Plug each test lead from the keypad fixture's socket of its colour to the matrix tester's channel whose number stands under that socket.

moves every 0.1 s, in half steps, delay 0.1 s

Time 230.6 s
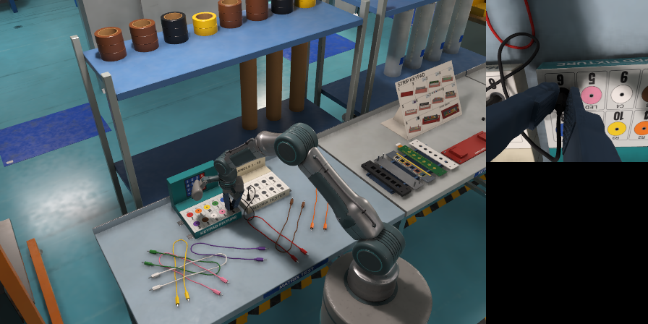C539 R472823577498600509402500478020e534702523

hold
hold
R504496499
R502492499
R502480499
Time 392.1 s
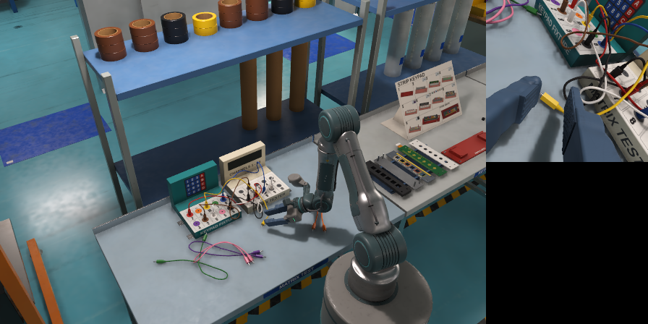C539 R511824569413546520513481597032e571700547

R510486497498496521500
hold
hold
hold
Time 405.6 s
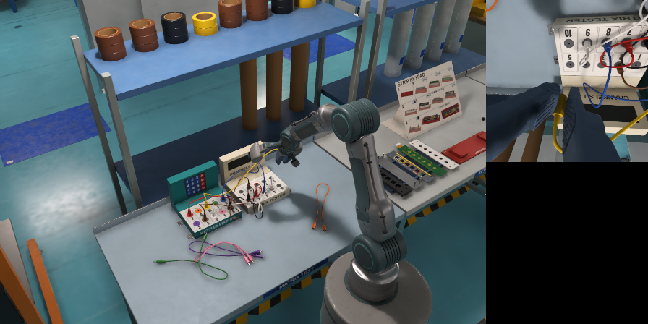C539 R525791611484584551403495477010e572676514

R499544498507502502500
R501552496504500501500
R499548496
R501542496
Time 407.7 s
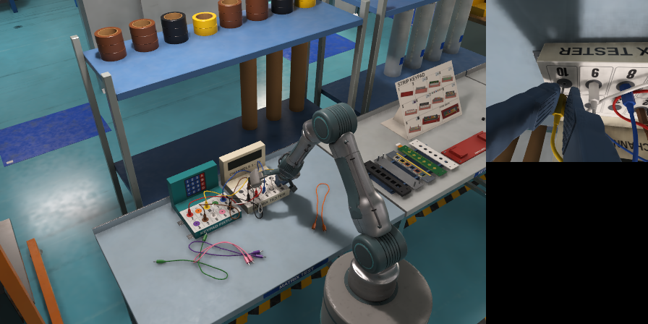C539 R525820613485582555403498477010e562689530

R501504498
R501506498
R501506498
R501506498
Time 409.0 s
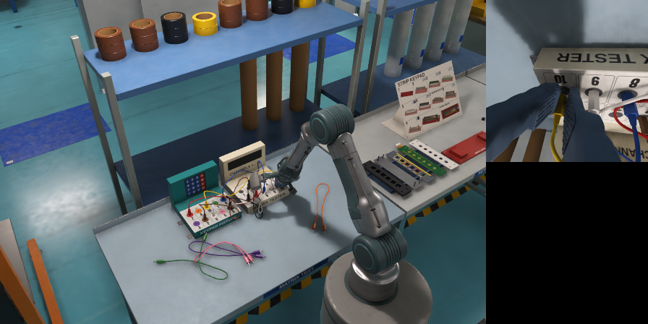C539 R524823613485582555403498477010e561691532

R502496499
R504496499496500499500
R503494497493500498500
R501494498493502498500
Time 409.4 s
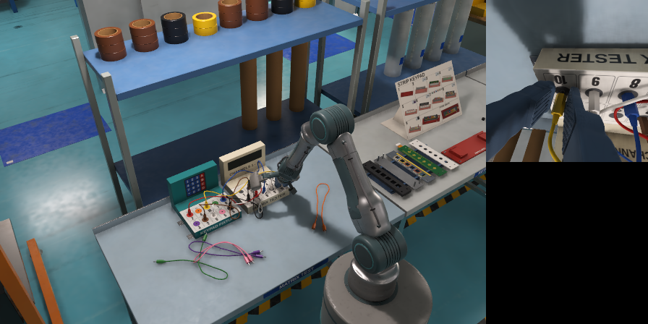C539 R525823613485583554403498477016e561690532

R501496498493500498500
R501496498491500499500
R499496498491500499500
R499496498493500496500
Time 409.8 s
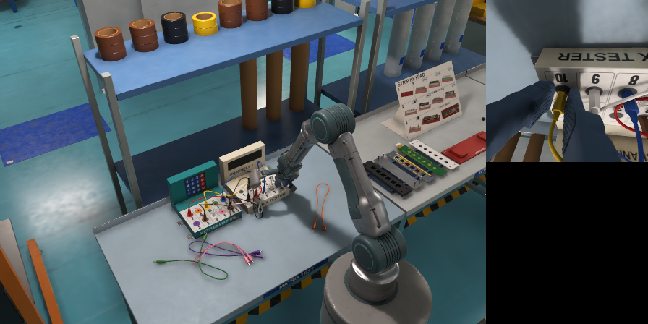C539 R525822613487586549403498478016e562690532

R501498498491500497500
R504498499488502495500
R503496497486500496500
R501496498484500495500
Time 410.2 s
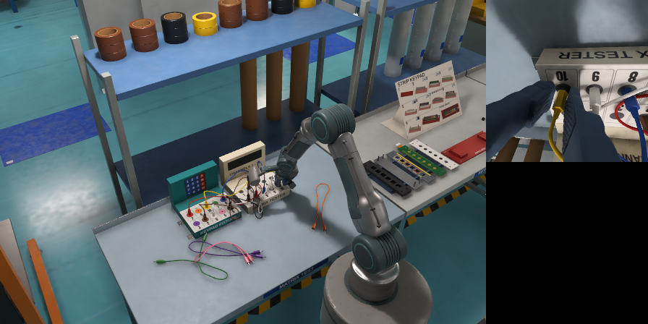C539 R525822613490590542402499479016e562691533

R501496498482500495500
R501496496475500495500
R503494495469500493500
R503494495464500492500
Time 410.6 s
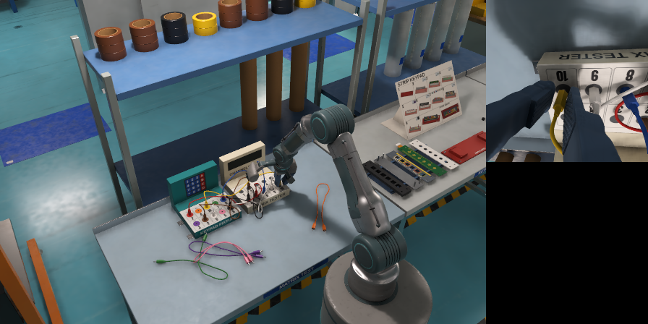C539 R525822612493596527402499478016e562693536

R502496493466500492500
R503496495479500494500
hold
hold
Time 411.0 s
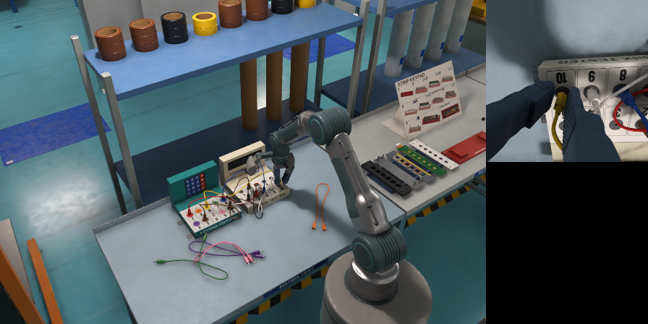C539 R525821612498600508402500478016e561698540

R503498497500502500484
R501498498
hold
hold
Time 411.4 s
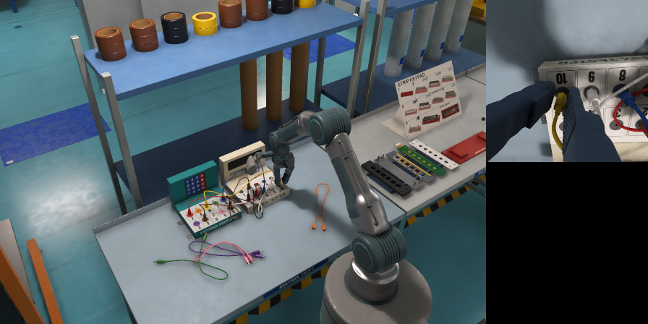C539 R525821612498600508402500479011e561698540

R504500499
R504510499
R504524499
R504536499
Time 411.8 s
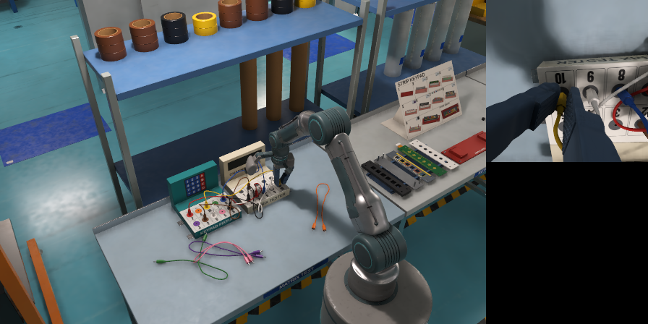C539 R525822612498600508402500479010e561698541

R504544499
R504540499
R504538499
R504524499
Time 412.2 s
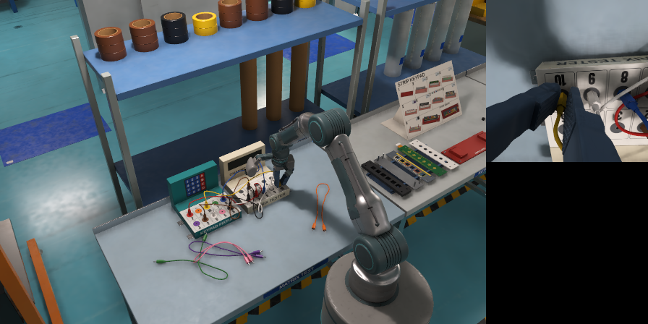C539 R525823612498599510402500479010e560699541

R504510499
R504506499
hold
hold
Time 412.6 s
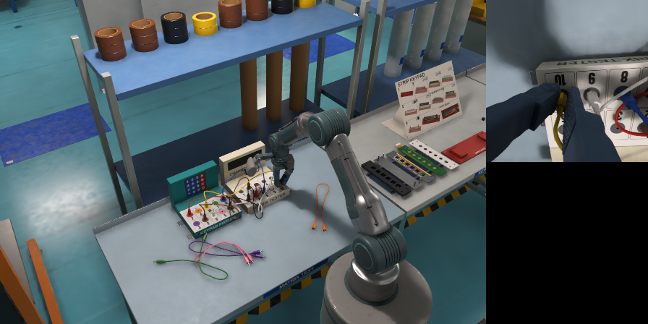C539 R525823612498600508402500479010e560699541

R502502499
R502498499500500500510
R502498499500500500507
hold
hold
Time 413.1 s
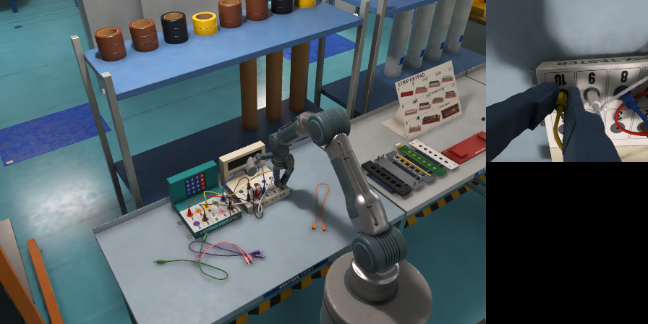C539 R525823612498600508402500479017e560699541

hold
R501496498
R499492498
R499478498
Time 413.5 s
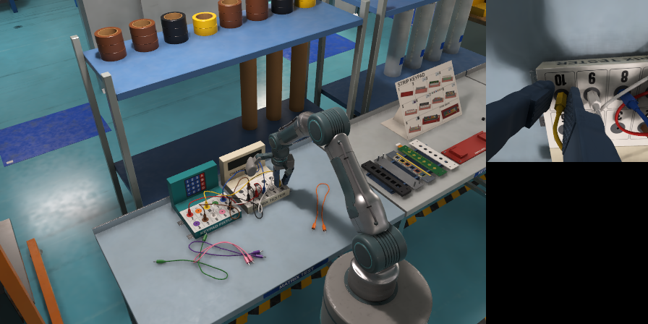C539 R525823612498600508402500479017e561698541

R499460498
R497434497498502499500
R491414490494504500500
R468410472484510501500
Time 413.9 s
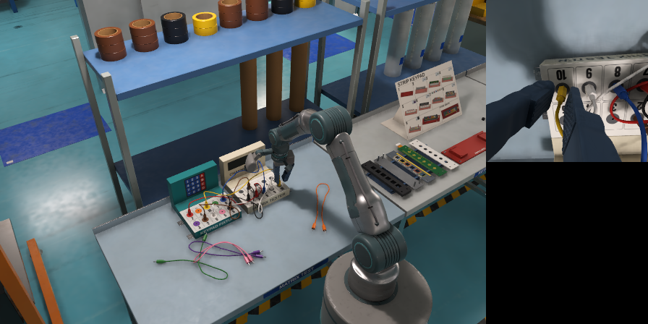C539 R524813611499600507402500480017e562694537

R444424448471516500515
R420452430463520501500
R409478419457524505500
R404492412454526508500
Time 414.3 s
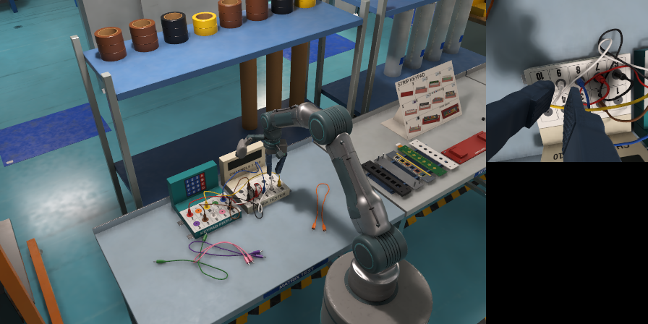C539 R512800600497599487400496492023e557696536

R404496412455530511500
R402496413456532513500
R402496411455536516500
R402498411455538518500
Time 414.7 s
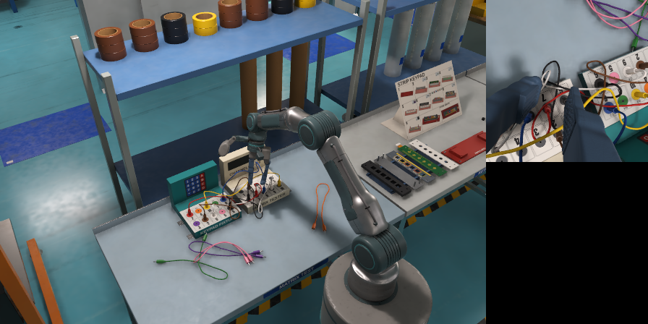C539 R492799583484590459402490516032e551702538

R402498413458540521500
R402498413463540522500
R405498414467542523500
R405500416472542523500
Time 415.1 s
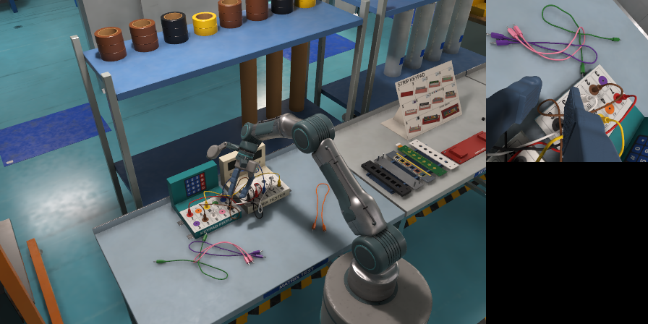C539 R471798565459572444412486546032e547702536

R407502415475544522500
R410506417479542521500
R412510418483540520500
R415516421486538517500
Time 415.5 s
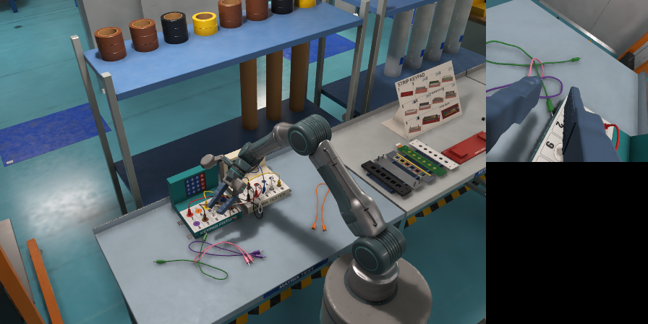C539 R452799548433555450432484572032e542699528

R420518424488536514500
R426522428491534513500
R429530432495532512500
R430538436497530509500
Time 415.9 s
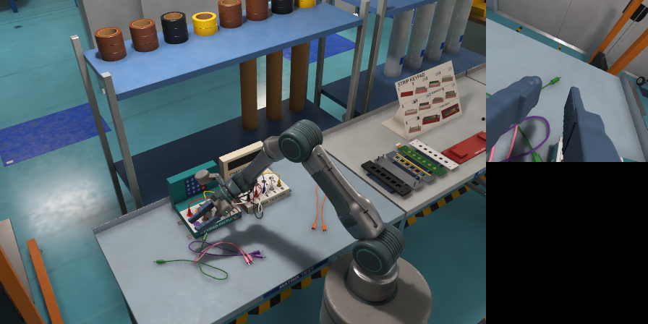C539 R434803532417543465454484587032e533700519

R429544438496528507500
R429554451498526507500
R433562464499522504500
R449558482499516502500
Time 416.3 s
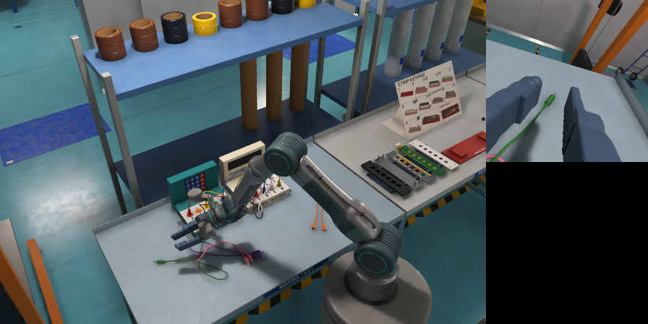C539 R419812521410538480473484595032e520709511

R465544496501512502500
R480532502
R487522500
R494512500
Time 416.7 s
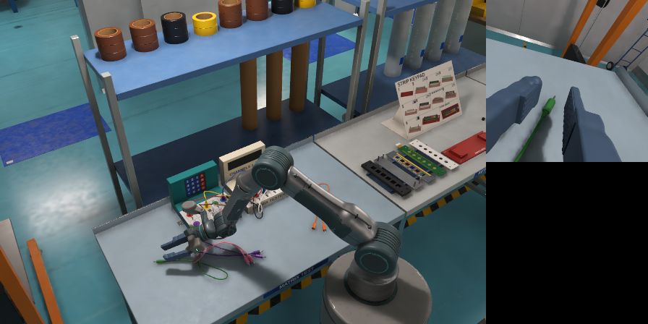C539 R411821520408537487479483596032e515716510

hold
R504498499
hold
hold
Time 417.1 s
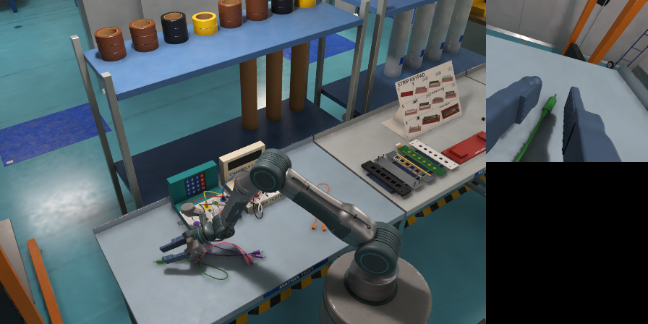C539 R410823520408537487479483596032e514717510

hold
hold
R504496501
hold
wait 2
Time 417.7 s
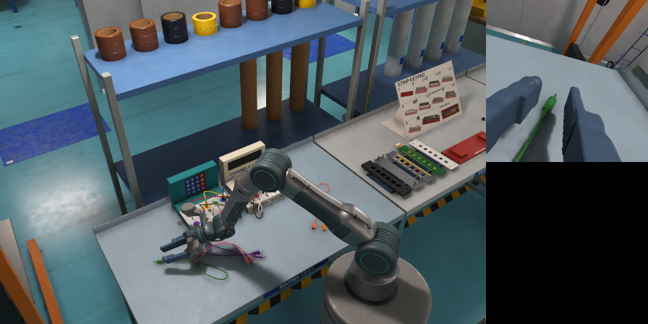C539 R411822520408537487479483596032e514716510

R493514490500500500494
R482530481500500500491
R476536484
R480528496
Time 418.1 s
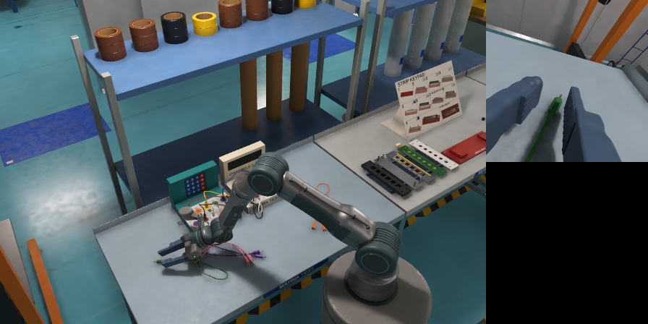C539 R407828518408537487479483596023e511722509

R488520502
R492516502
hold
R498508501
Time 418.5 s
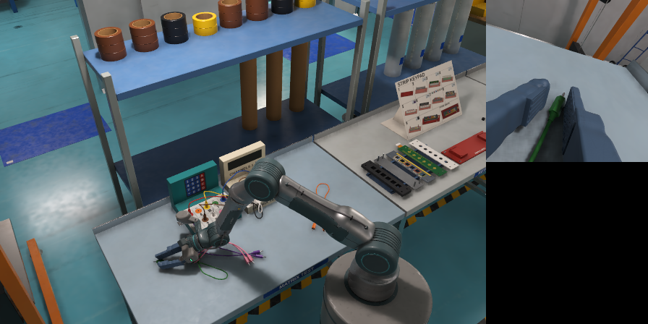C539 R405831518408537486479484596023e509725509

R498508501502500499492
hold
hold
hold
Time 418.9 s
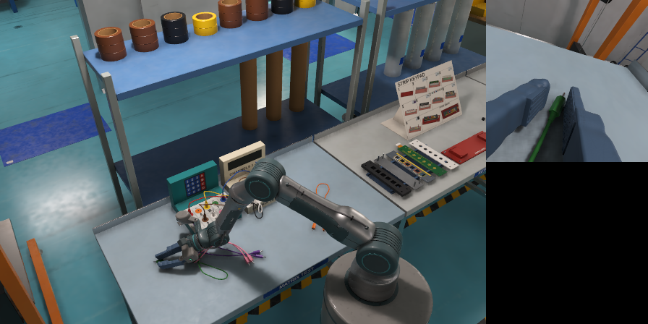C539 R405831517408537485478484596016e509726509

hold
hold
hold
hold
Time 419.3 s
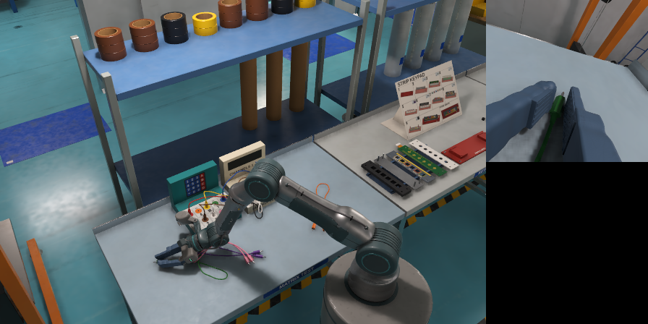C539 R405831518408537486479484596015e509726509

R501504502502500501492
R501504502502500501485
hold
R502502501
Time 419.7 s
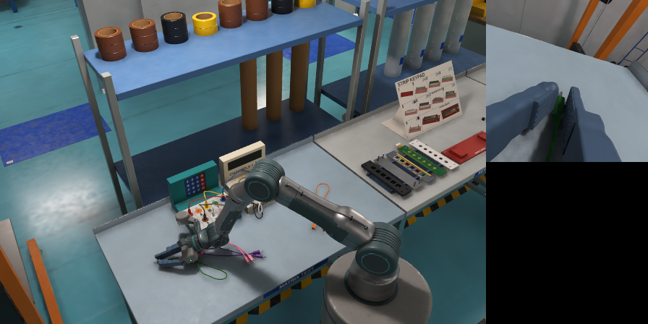C539 R404831518408536486479483596011e509726509

hold
hold
hold
hold
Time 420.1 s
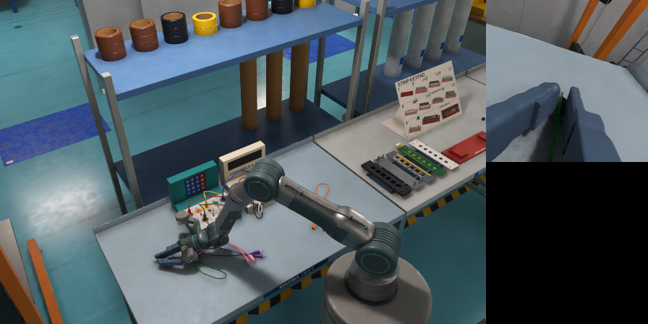C539 R404831518408536486479483596011e509726509

hold
R504482499
R502458501500498500500
R502420501500490500500
R508400500501480496500
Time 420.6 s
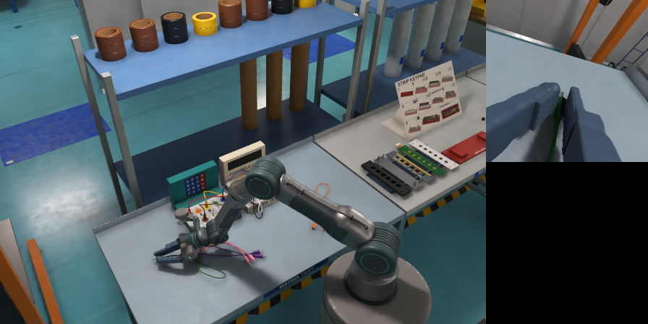C539 R404824518408536484476483596011e512720509

R519388501502474493500
R530390501502470493500
R545398503503466491500
R556404504505464490500
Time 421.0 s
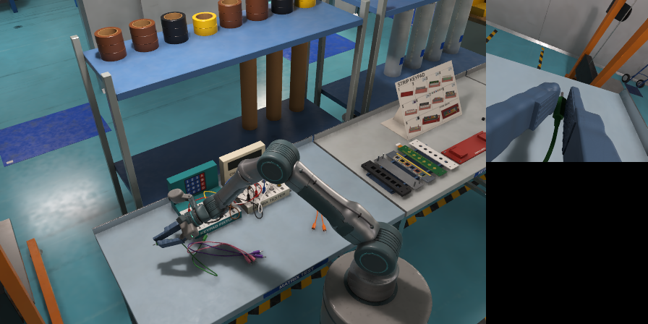C539 R410802518416542466456483588011e523705511

R564408506509464487500
R568408502512462486500
R570406502516456483500
R574404503519454480500
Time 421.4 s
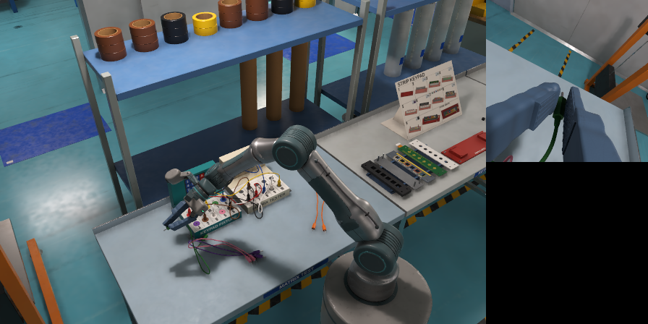C539 R423783519432553449432481571011e534694511

R578400503525452478500
R580398503529450479500
R580398503533450479500
R578402501538452480500
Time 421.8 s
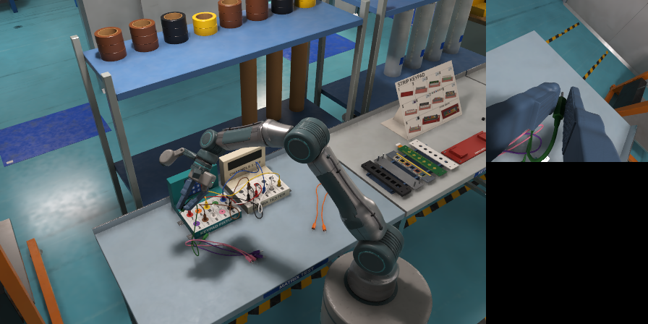C539 R439763520460573444410482540011e541687508

R578404501540454481500
R575406500543456483500
R575408500546458486500
R573408501549460489500
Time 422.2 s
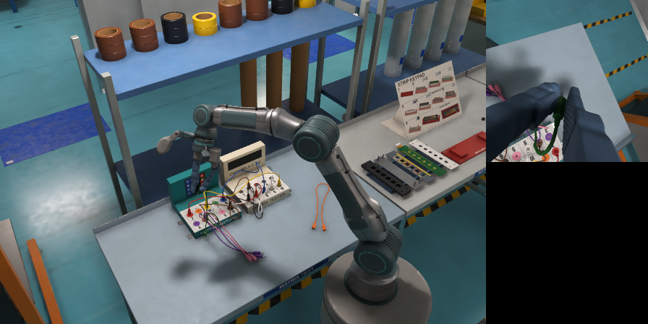C539 R454744521485591461401486505010e547680500

R571404501552460493500
R563400502553462496500
R548392500554466500500
R534384500554468505500
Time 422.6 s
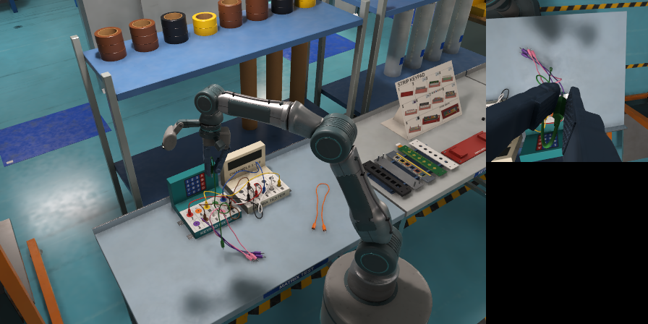C539 R467724522493600495404492475010e558672488

R520378498552470507500
R512380498551474510500
R506398500540480509500
R504424501528486508500
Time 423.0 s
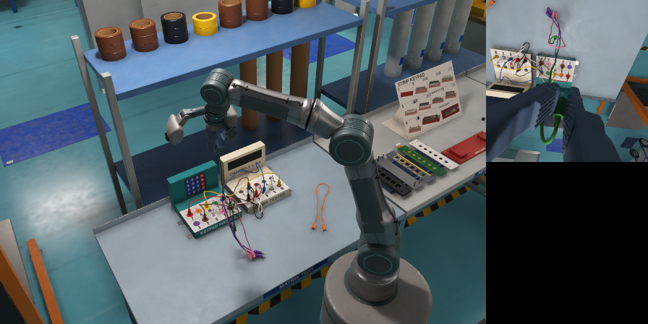C539 R469700521485595528410498456010e566669481

R502450501516492505500
R501468498509496503500
R491484484505498503500
R481500470
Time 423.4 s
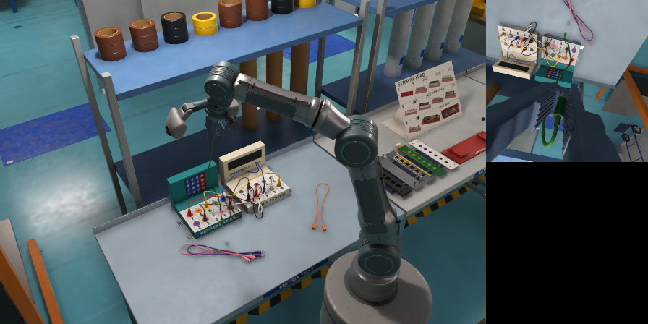C539 R468693521481592535412500452010e567668479

R465510452
R454514439500502500500
R449516434
R448516432501502502500
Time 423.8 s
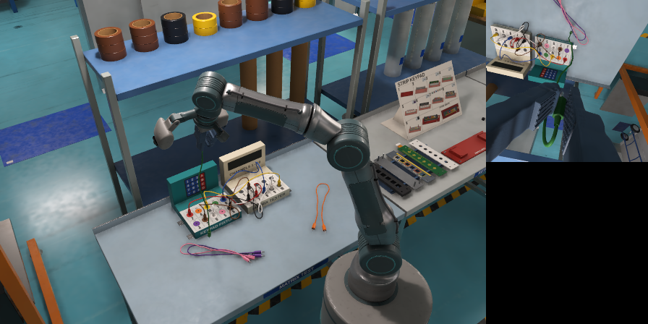C539 R459696509481591536412500453010e559671477

R450516432499502502500
R450518432498502501500
R449522434498502501500
R451526435500504500500
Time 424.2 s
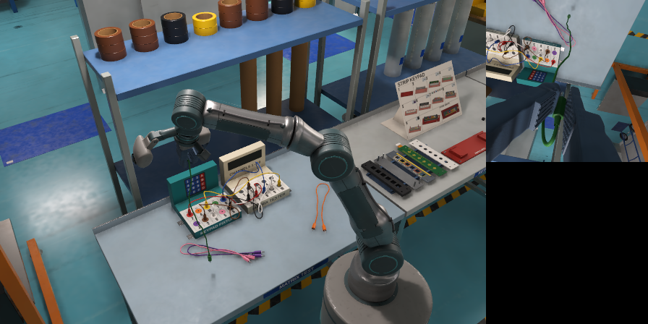C539 R447700495482592535411500455010e547676473

R459536439501504502500
R470546444499504502500
R495556468
R517562495498502501500
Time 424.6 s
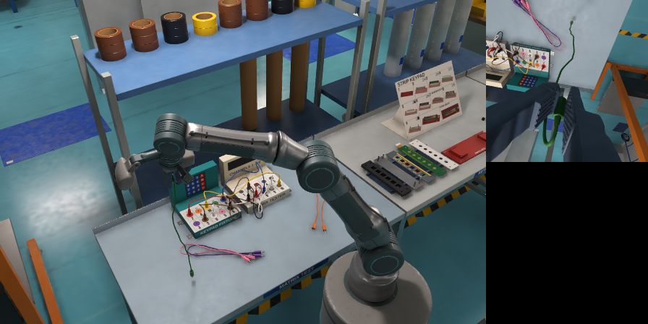C539 R440710484482592536410499457010e542679469

R539562517498502501500
R551560530498504501500
R558558541498504501500
R563560550498504501500
